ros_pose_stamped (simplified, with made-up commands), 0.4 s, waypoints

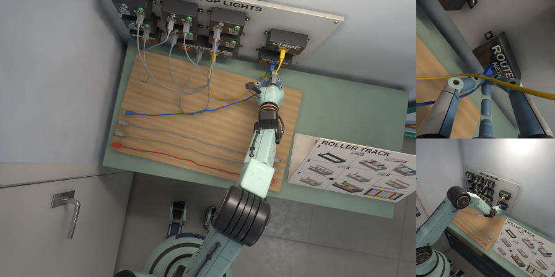R 691 -161 979, 88 -2 -48, 22 -87 45, 1, tips 0 -9 146, 5 4 144, -9 6 145. Base. Camera 347 27 2015, 8 -1 -100, 17 -98 2
pose: {position: {x: 0.6908, y: -0.1609, z: 0.9791}, orientation: {x: 0.831, y: 0.216, z: 0.492, w: 0.140}}
gripper: {position: 0.0011}
thumb: {thumb_x: 0.0000, thumb_y: -0.0090, thumb_z: 0.1457}
index: {index_x: 0.0045, index_y: 0.0035, index_z: 0.1443}
middle: {middle_x: -0.0089, middle_y: 0.0064, middle_z: 0.1455}
base: {forward: 0.0000, left: 0.0000, turn_left: 0.000}

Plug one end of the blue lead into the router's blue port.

pose: {position: {x: 0.7005, y: -0.1601, z: 0.9772}, orientation: {x: 0.831, y: 0.216, z: 0.492, w: 0.140}}
gripper: {position: 0.0003}
thumb: {thumb_x: 0.0000, thumb_y: -0.0050, thumb_z: 0.1437}
index: {index_x: 0.0024, index_y: 0.0015, index_z: 0.1431}
middle: {middle_x: -0.0039, middle_y: 0.0023, middle_z: 0.1427}
base: {forward: -0.0004, left: 0.0000, turn_left: 0.000}
